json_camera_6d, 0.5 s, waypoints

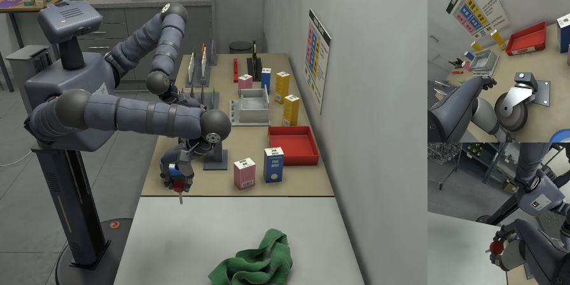R -89 108 962, 4 83 55, -87 -24 42, 25, tips 15 25 124, 25 65 126, 6 66 125, -10 43 56, -22 42 51. L -79 -56 1318, 3 83 55, -75 38 -53, 96, tips 15 21 118, 21 -115 119, 4 -115 120, -13 -116 116, -28 -113 96. Base. Camera 801, -3 -83 -55
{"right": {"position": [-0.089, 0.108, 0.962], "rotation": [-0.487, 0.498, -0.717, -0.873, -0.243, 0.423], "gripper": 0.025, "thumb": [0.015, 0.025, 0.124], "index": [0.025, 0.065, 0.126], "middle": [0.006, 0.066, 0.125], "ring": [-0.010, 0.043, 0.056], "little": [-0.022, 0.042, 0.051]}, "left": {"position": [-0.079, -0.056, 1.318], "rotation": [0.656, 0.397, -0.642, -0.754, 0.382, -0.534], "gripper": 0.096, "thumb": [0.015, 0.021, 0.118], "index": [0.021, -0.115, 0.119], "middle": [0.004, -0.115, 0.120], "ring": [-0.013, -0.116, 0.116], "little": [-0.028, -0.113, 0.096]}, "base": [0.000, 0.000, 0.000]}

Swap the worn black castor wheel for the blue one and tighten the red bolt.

{"right": {"position": [-0.089, 0.108, 0.962], "rotation": [-0.487, 0.498, -0.718, -0.873, -0.244, 0.423], "gripper": 0.011, "thumb": [0.017, 0.047, 0.118], "index": [0.022, 0.052, 0.122], "middle": [0.006, 0.057, 0.121], "ring": [-0.010, 0.043, 0.056], "little": [-0.021, 0.042, 0.051]}, "left": {"position": [-0.078, -0.016, 1.345], "rotation": [0.655, 0.399, -0.642, -0.755, 0.382, -0.533], "gripper": 0.096, "thumb": [0.015, 0.015, 0.121], "index": [0.021, -0.109, 0.122], "middle": [0.004, -0.110, 0.123], "ring": [-0.013, -0.110, 0.120], "little": [-0.028, -0.109, 0.099]}, "base": [0.000, 0.000, 0.000]}
